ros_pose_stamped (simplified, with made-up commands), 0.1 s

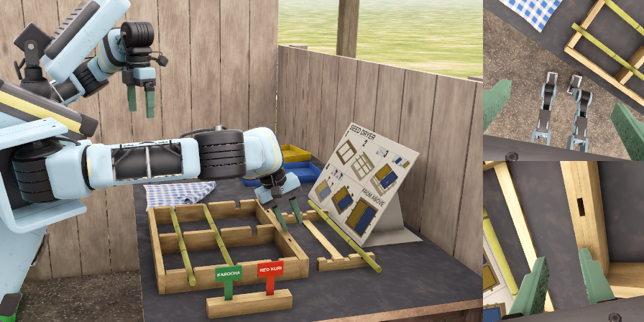R 668 -276 77, 35 -15 -92, -86 33 -38, 34. L 421 98 343, 0 0 -100, 0 -100 0, 110. Base. Camera -145 -1212 600, 55 79 -28, 82 -57 1
right_pose: {position: {x: 0.6679, y: -0.2755, z: 0.0773}, orientation: {x: -0.554, y: 0.809, z: -0.165, w: 0.106}}
right_gripper: {position: 0.0338}
left_pose: {position: {x: 0.4214, y: 0.0979, z: 0.3433}, orientation: {x: 1.000, y: 0.001, z: 0.001, w: 0.001}}
left_gripper: {position: 0.1100}
base: {forward: 0.0000, left: 0.0000, turn_left: 0.000}

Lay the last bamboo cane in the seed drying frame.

right_pose: {position: {x: 0.7164, y: -0.2998, z: 0.0746}, orientation: {x: -0.546, y: 0.799, z: -0.211, w: 0.140}}
left_pose: {position: {x: 0.4214, y: 0.0978, z: 0.3432}, orientation: {x: 1.000, y: 0.001, z: 0.000, w: 0.001}}
